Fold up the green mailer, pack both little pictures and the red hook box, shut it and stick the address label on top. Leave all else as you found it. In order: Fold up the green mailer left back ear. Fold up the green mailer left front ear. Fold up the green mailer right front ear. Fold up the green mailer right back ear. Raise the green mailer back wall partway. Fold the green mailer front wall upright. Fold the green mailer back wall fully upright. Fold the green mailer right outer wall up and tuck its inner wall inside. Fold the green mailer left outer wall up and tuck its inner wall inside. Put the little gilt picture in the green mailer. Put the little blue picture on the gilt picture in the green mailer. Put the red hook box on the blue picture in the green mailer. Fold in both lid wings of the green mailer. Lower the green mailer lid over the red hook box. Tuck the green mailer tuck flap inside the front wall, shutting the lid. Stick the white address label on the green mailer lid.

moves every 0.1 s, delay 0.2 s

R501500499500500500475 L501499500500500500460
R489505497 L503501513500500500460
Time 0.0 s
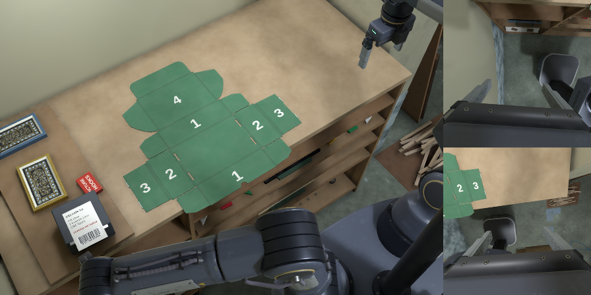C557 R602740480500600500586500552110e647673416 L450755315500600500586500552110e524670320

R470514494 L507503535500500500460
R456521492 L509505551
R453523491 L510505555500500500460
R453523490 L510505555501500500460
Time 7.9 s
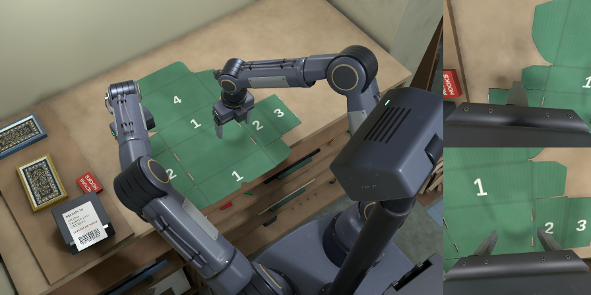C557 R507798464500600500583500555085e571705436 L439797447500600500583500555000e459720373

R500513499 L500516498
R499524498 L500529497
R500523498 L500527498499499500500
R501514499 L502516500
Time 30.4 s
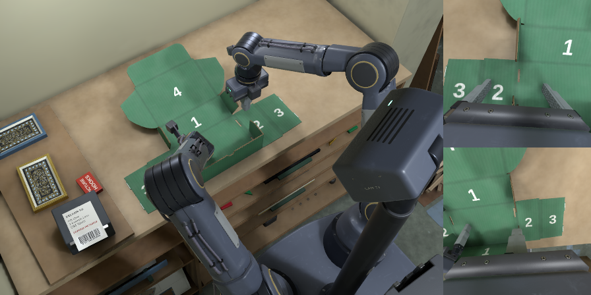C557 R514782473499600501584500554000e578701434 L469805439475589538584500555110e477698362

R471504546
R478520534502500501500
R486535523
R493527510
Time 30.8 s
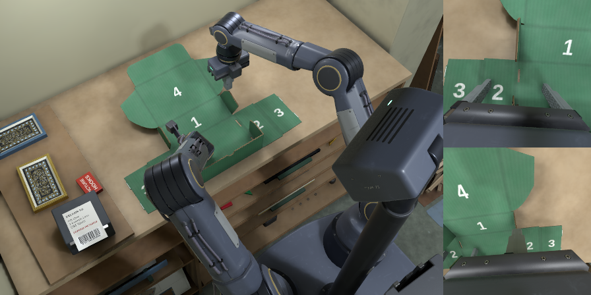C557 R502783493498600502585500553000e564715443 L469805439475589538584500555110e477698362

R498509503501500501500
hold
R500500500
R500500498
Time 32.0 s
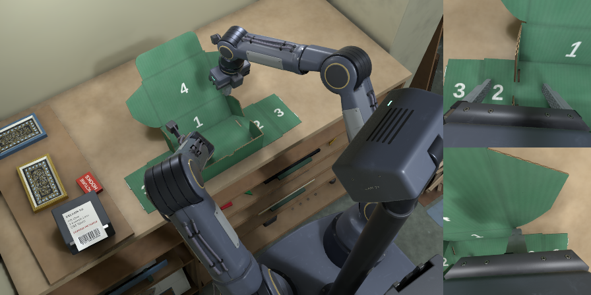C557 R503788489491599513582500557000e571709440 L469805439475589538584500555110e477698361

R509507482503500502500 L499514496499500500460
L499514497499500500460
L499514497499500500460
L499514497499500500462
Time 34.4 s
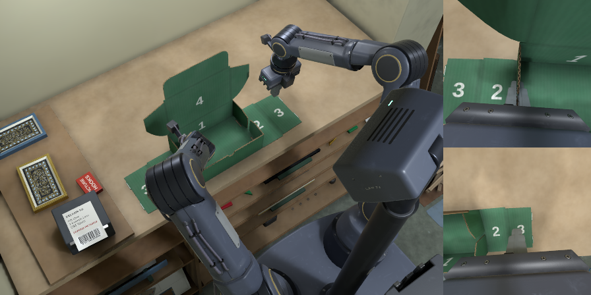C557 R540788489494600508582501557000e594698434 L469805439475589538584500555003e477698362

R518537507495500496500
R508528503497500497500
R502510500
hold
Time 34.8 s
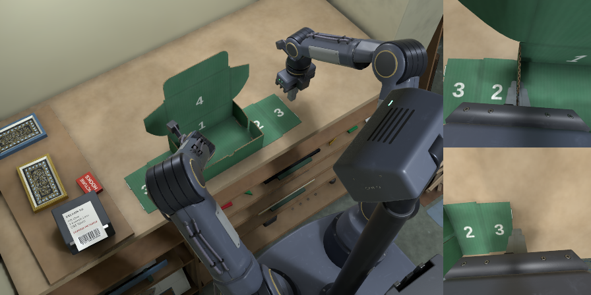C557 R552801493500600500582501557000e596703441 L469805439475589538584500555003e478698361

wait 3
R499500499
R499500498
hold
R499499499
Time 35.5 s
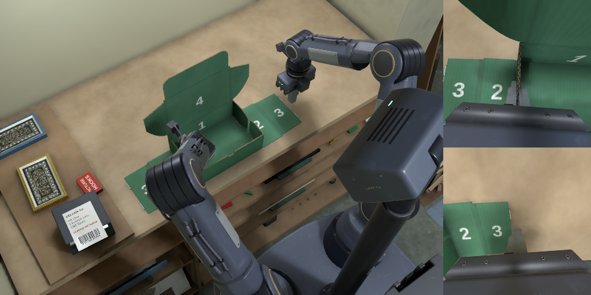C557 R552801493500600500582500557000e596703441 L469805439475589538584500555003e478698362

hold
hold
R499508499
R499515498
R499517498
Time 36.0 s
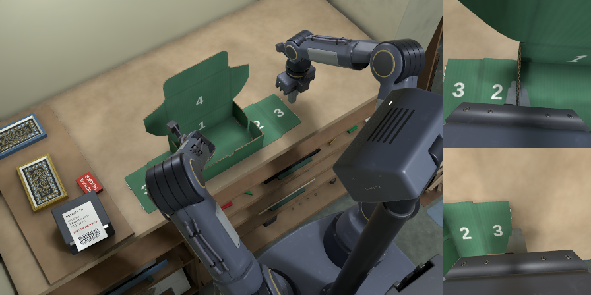C557 R552801492500600500582500557000e596703441 L469805439475589538584500555003e478698362

R498511499
R495505496
R493501494
R493499495
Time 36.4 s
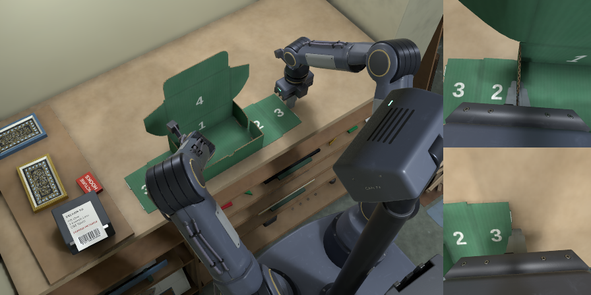C557 R552807492500600500582500557000e594705443 L469805439475589538584500555003e478698362

R493497495
R492491495 L499517497500501500500
R491484494499500501500
R487479491
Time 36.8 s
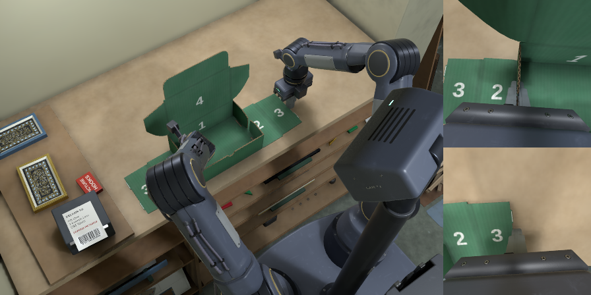C557 R551806491501600501582499557000e594704442 L469805439475589538584500555003e478698362

R484478489
R479478486
R473482482
R463490475
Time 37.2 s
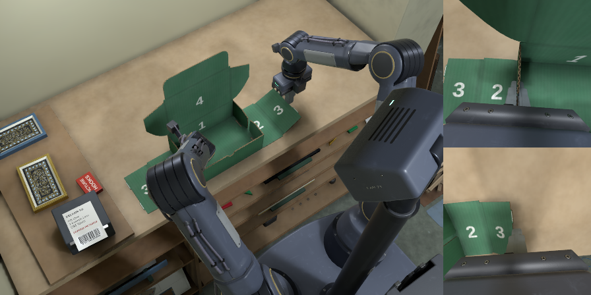C557 R549798490502600501583498556000e594701439 L469805439475589538584500555002e478698362

R455500470
R465508476
R481509487 L498517496
R495517497
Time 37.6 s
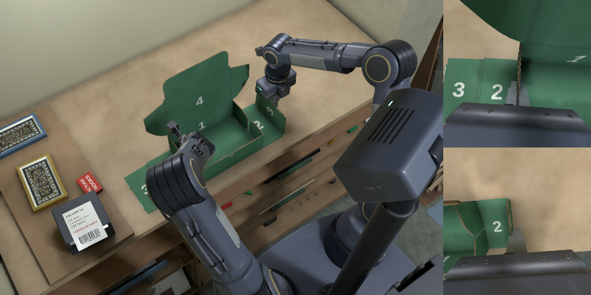C557 R534794480501600500582499557000e588700436 L469805439475589538583500555002e478698362

R506524504
R512528508
R512528507
R504519502
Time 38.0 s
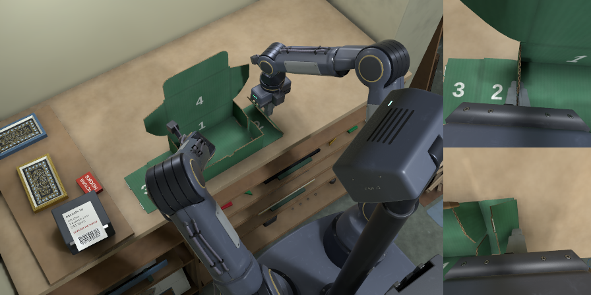C557 R534801480500600500582500557000e586702438 L469805439475589538584500555002e478698362

R496508497
R493493496
R492483495
R489474493
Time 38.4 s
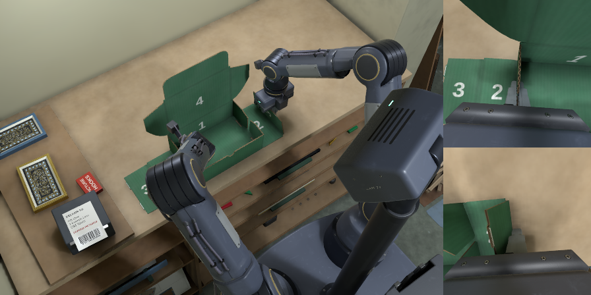C557 R536806481501600500582499557000e586704440 L469805439475589538584500555002e478698361

R485471490501500502500
R479471487505500505500
R473474484510500509500
R469479482513500511500
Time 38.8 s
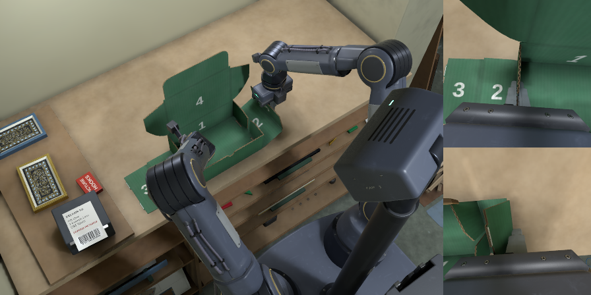C557 R533795479499600504582498557000e588699435 L469805439475589538584500555002e478698362

R468483481514499512500
R474486485514500510500
R480484489513500510540
R481484491513500510500
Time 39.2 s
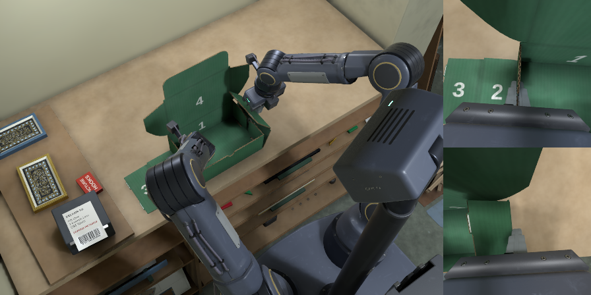C557 R523788473487597520582499557000e590694428 L469805439475589539584500555002e478698362

R483486492512500509540
R488494495507500506540
R494502498502500502540
R498504500500500500540
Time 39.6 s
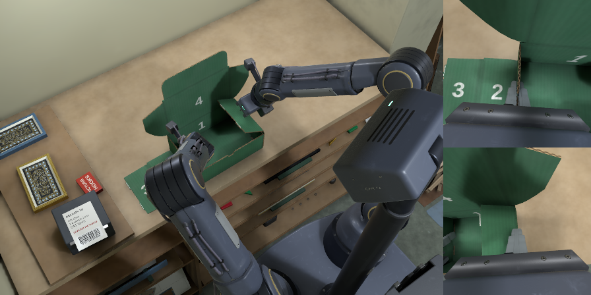C557 R516782469474589537582500557013e592690419 L469805439475589539584500555002e478698362

R499502499500500500540
R500500499500500500528
R499500500
hold
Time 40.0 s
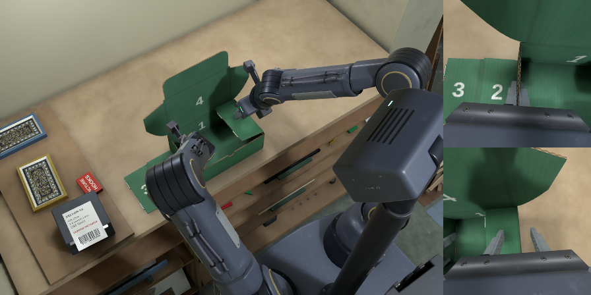C557 R516783469474589538582500557064e591690419 L469805439475589538584500555002e478698362

R499502500
R499508501
R499514502
R499511501
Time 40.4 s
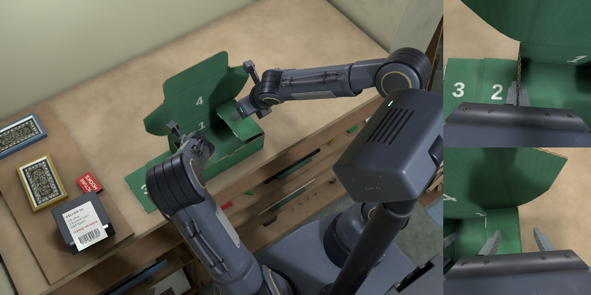C557 R515784469474589537582500557070e591690420 L469805439475589538584500555002e478698362

R500505500
R500501500
R500501500500500500480
hold
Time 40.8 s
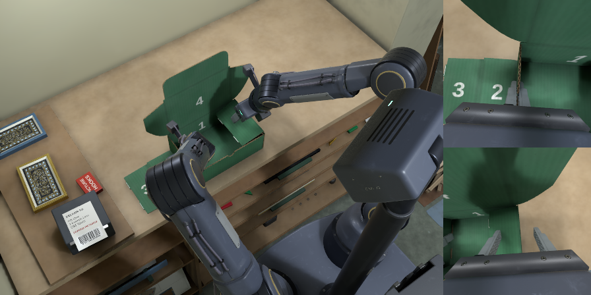C557 R515787469474589537582500557070e589691420 L469805439475589538584500555002e478698362

hold
hold
hold
hold
R499501499
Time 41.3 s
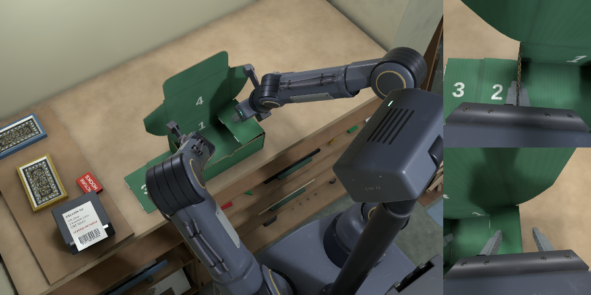C557 R515787469474589537582501557059e589691420 L469805439475589538584500555002e478698362

R493503496
R487507493500500499494e489503504
R489510495
R495512499501500500490
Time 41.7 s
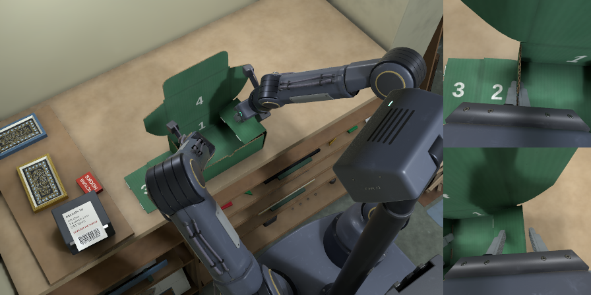C557 R514788469474589537582500557050e588691420 L469805439475589539584500555002e478698362

R498513502502500502500
R496514501502499503486
R497515502502499502500
R495515501503499503490
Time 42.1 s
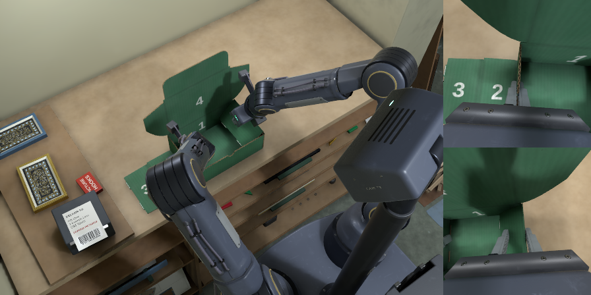C557 R512792468474588539583499556036e584692422 L469805439475589539584500555002e478698362

R497516503503500503500
R497517504502500503490
R497516505501500501490
R497516505
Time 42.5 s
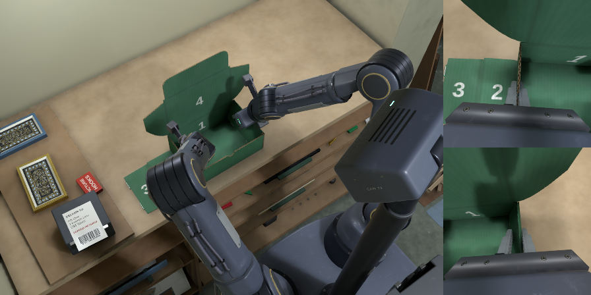C557 R513796470471586543583500556019e581692421 L469805439475589539584500555002e478698362

R497514504500499500495
R498512503
R497514502
R498516501
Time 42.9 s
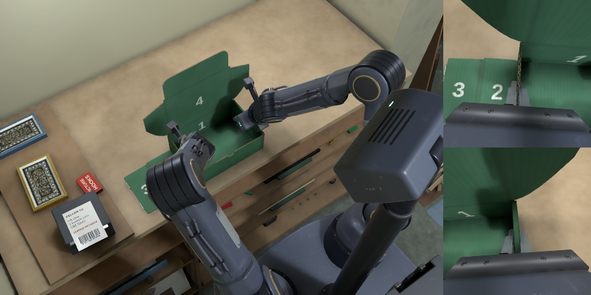C557 R514800472470585544582500557010e578693421 L469805439475589539584500555002e478698362

R498517500499500500500
R498519500
R498518500
hold
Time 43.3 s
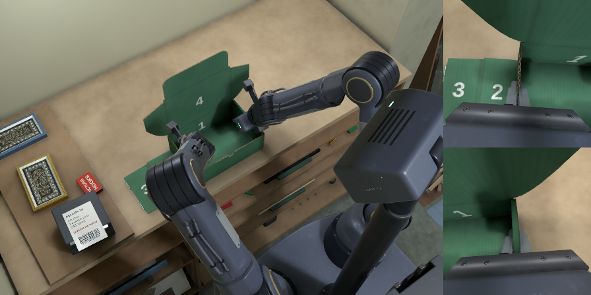C557 R514802473470585544583500556009e575694421 L469805439475589539584500555002e478698362

hold
R499501501500500500500 L499501501500500500500
hold
hold
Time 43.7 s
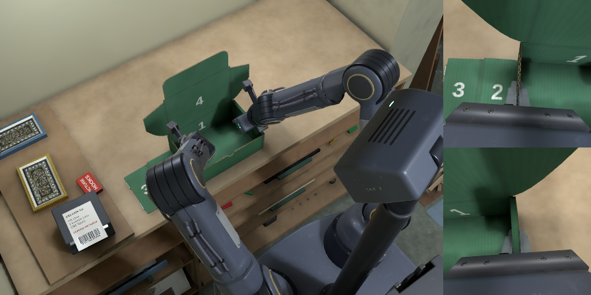C557 R514803472472586542583500557010e576695423 L469805439475589539584500555002e478698362

hold
hold
R501499499500500500500 L501499499
hold
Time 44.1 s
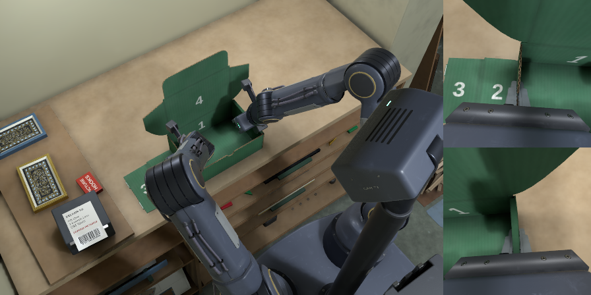C557 R514803472473587540583499556010e578695424 L469805440475589539583500555002e478698361

R500499500
hold
hold
hold
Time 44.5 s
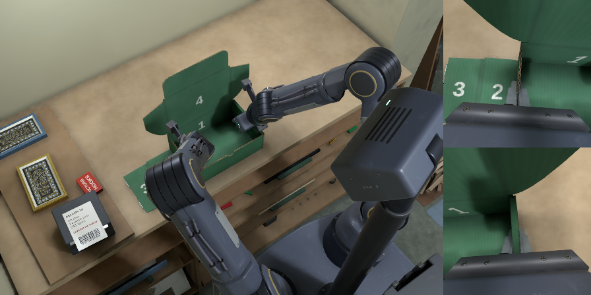C557 R514803472474588540583499556010e578695424 L469805440474589539583500555002e478698361

R500500500501500500535 L501500499500500499528
hold
hold
R501500500
hold
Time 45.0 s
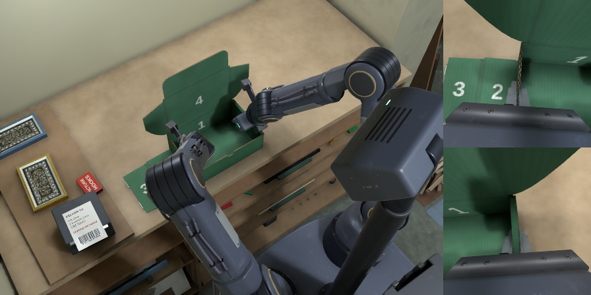C557 R514803472474588540583499556009e578695424 L468805440474588539583500555002e478698361

hold
hold
hold
hold
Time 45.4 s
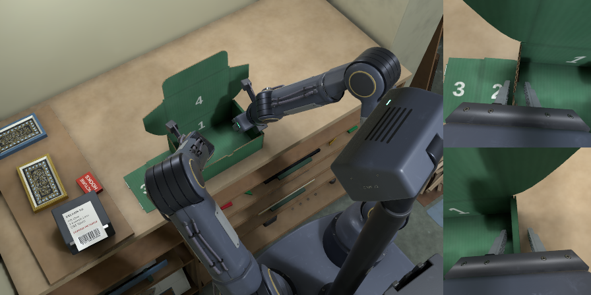C557 R514803472474588540583499556044e578695424 L469805440475589539583499555030e478698361

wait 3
L500501499499501501500
L500501499499502501500
hold
hold
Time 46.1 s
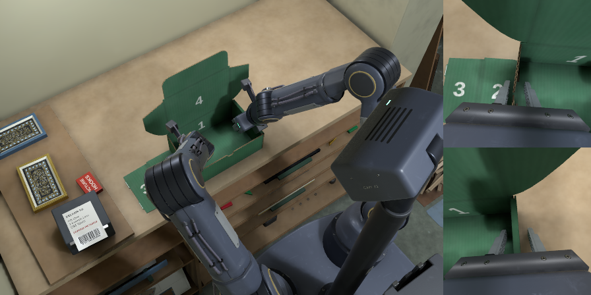C557 R514803472474588540583499556044e578695424 L469805439475589538584500554030e478698361

R497503500499500501540 L501512496496499497500
R494505500498499500540 L501520493492498494500
R492507498494499497540 L500516492489497492500
R491510495490500493540 L501508491486497491500
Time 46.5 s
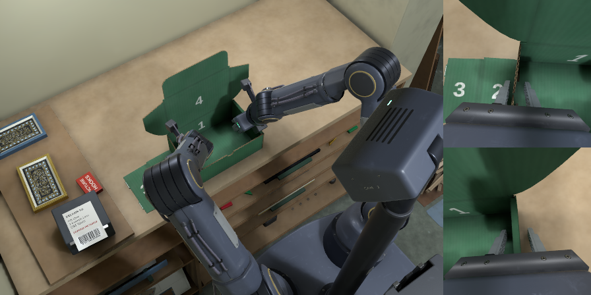C557 R514803472473588539583500556044e578695424 L469805439477590536584500554030e477698361

R490513494488500491540 L501489489484497490500
R490514493489500492540 L501469487483499488500
R495514495493500495530 L497454487484500488500
R498517496 L490459483485500489470
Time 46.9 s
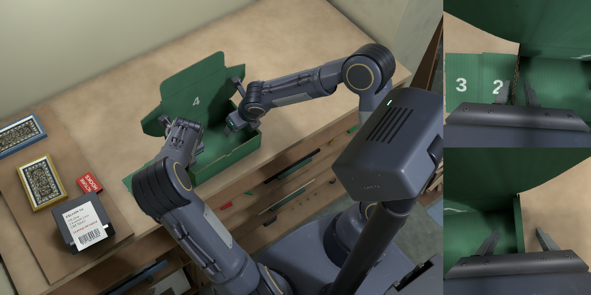C557 R510805470482595525582500557083e578699432 L469802436487598518582500557030e471702362

R499520495 L475475476490500493500
R501524494 L461495470
L454506467
L453509468e488504477
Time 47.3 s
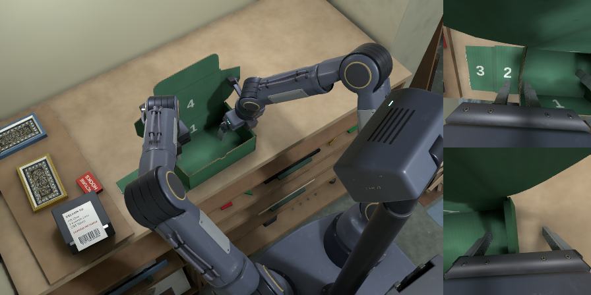C557 R509806469482596522582502557108e577701435 L462789428500600501582500557030e468702357

L453512469
L456516471
L469529479
L482540488
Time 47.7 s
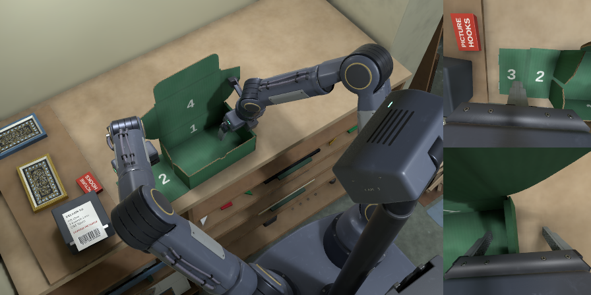C557 R509806469482596523582502557108e577701434 L442794415500600501582500557000e464703347

L493529495
L497511498
hold
hold
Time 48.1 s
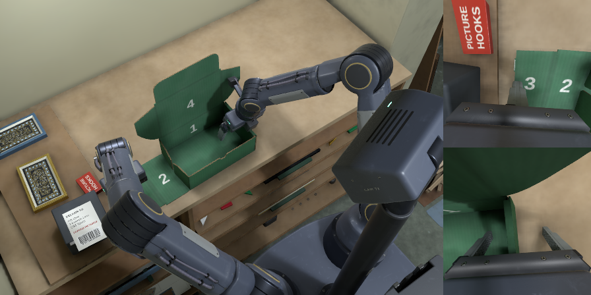C557 R509806469482596522582502557108e577701434 L435806410500600501582500557000e459707347

hold
hold
L500499502
L500499503
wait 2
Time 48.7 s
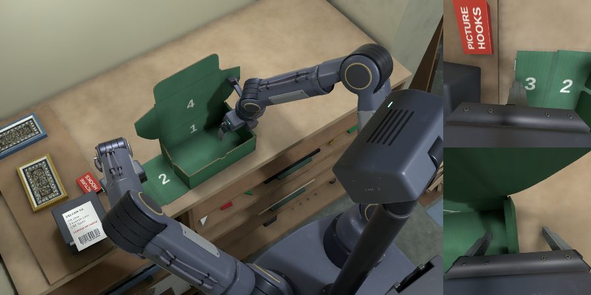C557 R509806469482596523582502557108e577701434 L435805410500600501582500557000e459707347

L499500500
hold
L495499497499499501500
R503521496 L486497493497498502500
R503520497 L484497492497498503500
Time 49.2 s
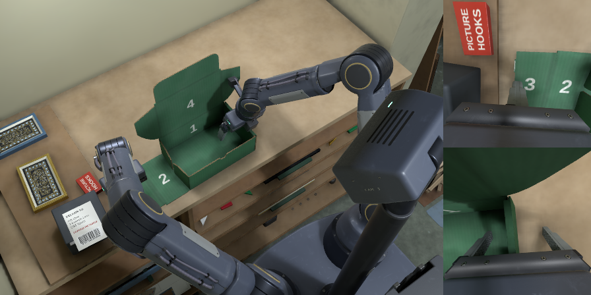C557 R509806469482596523582502557108e577701434 L435805410500600500582500557000e459707347

L490501495
L498504499
L500507501
L503506502500500499500
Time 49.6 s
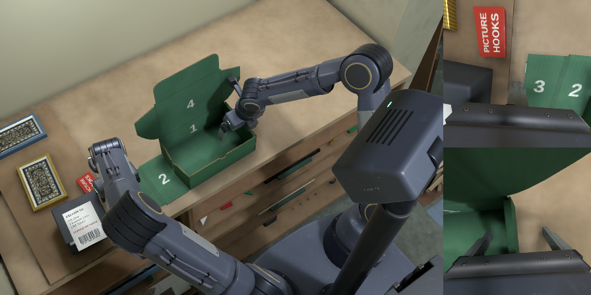C557 R509806469482596522582502557108e577702434 L430805408497600498581504559000e459707347

L507503505502500497500
L507500505502500497500
L504498503501500498500
L504494503
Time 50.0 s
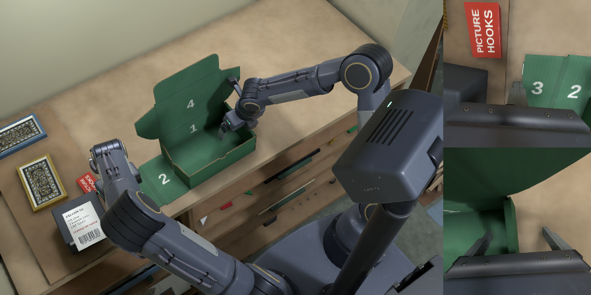C557 R509806469482596522582502557108e577701434 L432807409499600499581501559000e458708348

L505487503
L507482505
L511479508
L515478511
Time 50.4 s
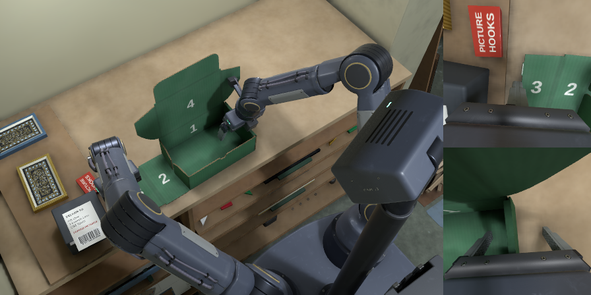C557 R509806469482596522582502557108e577701434 L432803409500600499581501559000e458707347

L520479515
R503520496 L528485521
L539493529
L541504530
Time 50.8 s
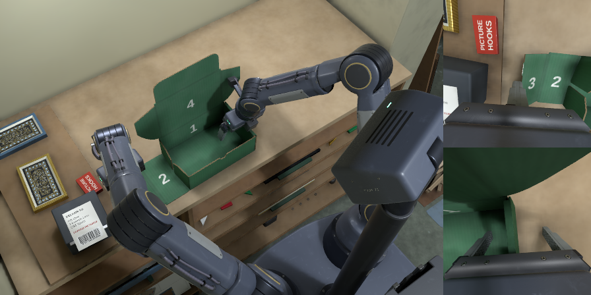C557 R509806469482596522582502557108e577702434 L436794412499600498581502559000e462704347

L526509520
L512514508
L499521499e492508503
L491527493
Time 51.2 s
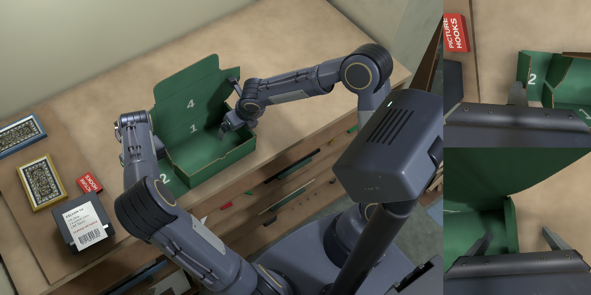C557 R509806469482596522582502557108e577701434 L449796422500600499581500559000e464704353

L488529491
L492524494
L500513499
L504498503
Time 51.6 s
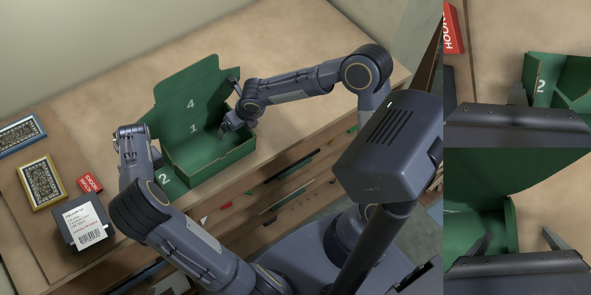C557 R509806469482596522582502557108e577702434 L446806419501600499581500559000e461707354

L506487504
L506478505
L509472507
L514472511504500502500
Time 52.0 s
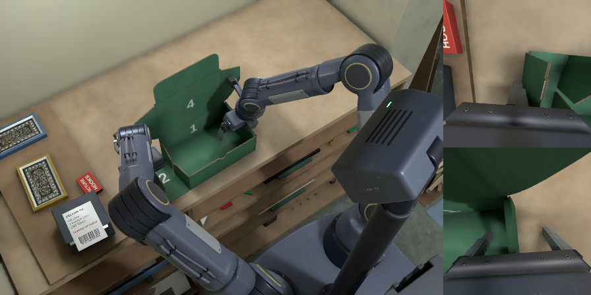C557 R509806469482596522582502557108e578701434 L446804419500600499581500559000e461707354

L519472516509500506500
L523475519513501508500
L526479522515501509500
L524484521515500509500
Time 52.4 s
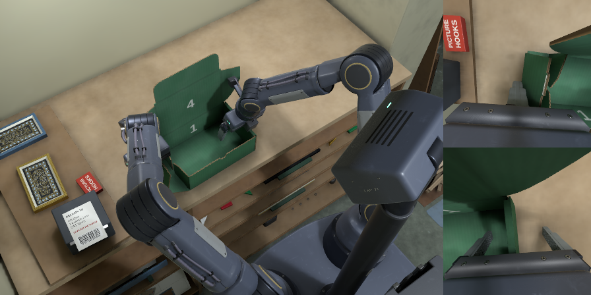C557 R509806469482596522582502557108e577702434 L451792423494600506581501559000e466702351

L520485518514500510500
L516485515514500510540
L514485514513500509500
L510490511510500506540
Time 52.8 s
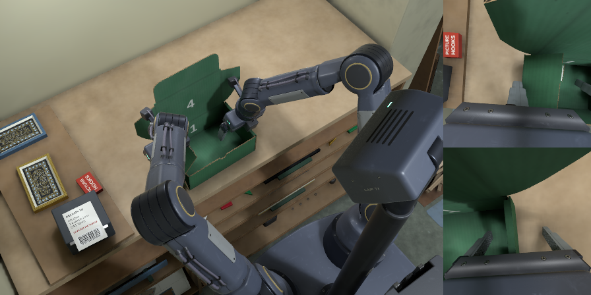C557 R509806469482596522582502557108e577702434 L460786431481595526581501558000e473696346

L506498507505500503540
L502503503501500501540
L500503501500500500538
hold
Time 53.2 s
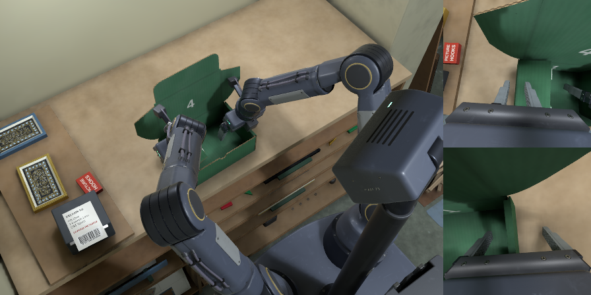C557 R509806469482596522582502557108e577702434 L464783434473589536581500559039e478693344

hold
hold
hold
L500505500
L499512501
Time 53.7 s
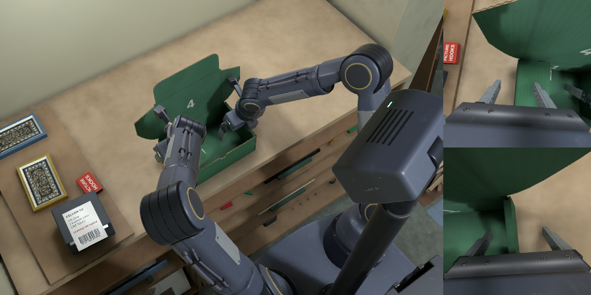C557 R509806469482596522582502557108e577702434 L464783435473589537581500559069e478694345

L499514501500500500480
hold
hold
hold
